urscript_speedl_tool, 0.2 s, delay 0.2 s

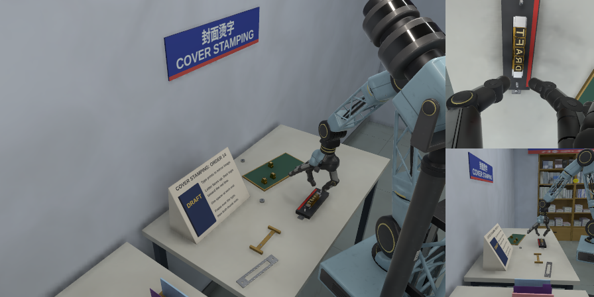R 394 988 1262, -6 100 4, -79 -7 61, 28, tips 0 -27 176, 30 124 157, 0 24 178, -30 122 160. Base. Camera 1067, -1 53 85, 100 2 0

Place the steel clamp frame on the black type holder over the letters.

speedl(in_tool([0.000, 0.000, 0.000, 0.00, 0.00, 0.00]), a=5)
rq_move(207)
set_thumb([0.000, 0.000, 0.000])
set_index([0.000, 0.000, 0.000])
set_middle([0.000, 0.000, 0.000])
set_ring([0.000, 0.000, 0.000])
set_base([0.000, 0.000, 0.00])
